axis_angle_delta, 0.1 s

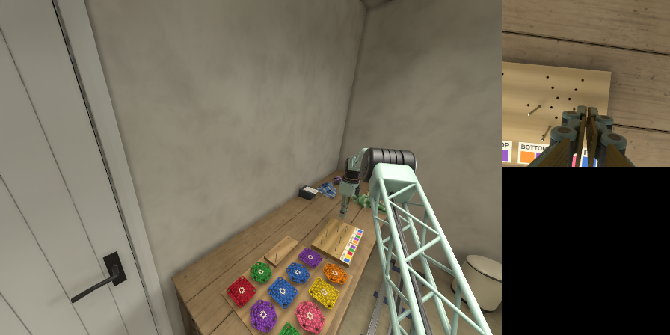R 1003 -394 111, 0 0 -100, 70 -72 0, 2. Base. Camera 73 210 776, 94 0 -34, 0 -100 0

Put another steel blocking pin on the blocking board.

position: 0.0 0.0 -0.2; rotation: 0.97 0.24 0.05 0.1; gripper: 0.0
